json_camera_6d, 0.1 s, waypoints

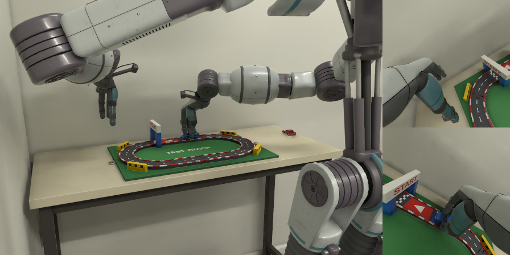R -8 22 1460, -4 96 27, -37 -26 89, 25, tips 21 35 153, 30 80 155, 6 81 154. L -302 -38 1296, 1 97 25, 38 23 -90, 111, tips 21 8 153, 30 -123 155, 6 -124 155. Base. Camera 418, -1 -97 -25
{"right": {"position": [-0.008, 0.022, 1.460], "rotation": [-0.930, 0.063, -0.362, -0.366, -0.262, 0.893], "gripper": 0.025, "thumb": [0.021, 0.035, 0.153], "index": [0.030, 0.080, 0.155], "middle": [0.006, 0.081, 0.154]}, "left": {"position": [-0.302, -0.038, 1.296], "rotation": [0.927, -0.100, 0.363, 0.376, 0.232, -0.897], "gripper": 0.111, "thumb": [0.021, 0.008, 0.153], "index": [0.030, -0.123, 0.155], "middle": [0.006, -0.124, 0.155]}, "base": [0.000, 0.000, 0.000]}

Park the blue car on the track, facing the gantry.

{"right": {"position": [-0.007, 0.024, 1.460], "rotation": [-0.931, 0.056, -0.362, -0.364, -0.260, 0.895], "gripper": 0.027, "thumb": [0.021, 0.034, 0.153], "index": [0.030, 0.080, 0.155], "middle": [0.006, 0.081, 0.154]}, "left": {"position": [-0.301, -0.039, 1.295], "rotation": [0.926, -0.094, 0.366, 0.378, 0.233, -0.896], "gripper": 0.111, "thumb": [0.022, 0.008, 0.153], "index": [0.030, -0.124, 0.155], "middle": [0.006, -0.124, 0.154]}, "base": [0.000, 0.000, 0.001]}
